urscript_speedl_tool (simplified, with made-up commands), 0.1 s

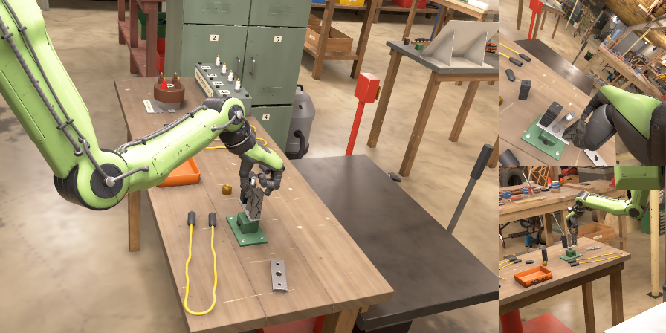R 88 570 876, 1 100 -2, 94 0 33, 18, tips 15 24 124, 15 69 126, 7 44 74, -10 40 66. Base. Camera 705, 6 50 86, 99 -12 0

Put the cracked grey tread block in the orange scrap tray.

speedl(in_tool([0.003, -0.002, 0.032, 0.00, 0.00, -0.05]), a=5)
rq_move(226)
set_thumb([0.000, 0.009, 0.000])
set_index([0.001, -0.014, 0.000])
set_middle([0.000, 0.000, 0.000])
set_ring([0.000, 0.000, 0.000])
set_base([0.000, 0.000, 0.00])
